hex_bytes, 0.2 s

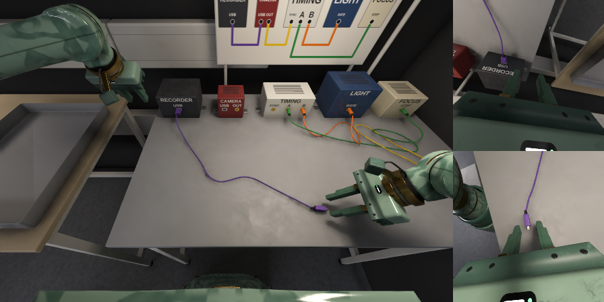R 273 424 156, -53 84 7, 11 -1 99, 32. L -266 299 434, -1 91 41, -100 -1 -1, 36. Base. Head 0 52. Camera 463, 0 79 61, 100 0 0

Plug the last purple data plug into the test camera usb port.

7FA7F7805803808804B61800800800800800800ACC800800800800800
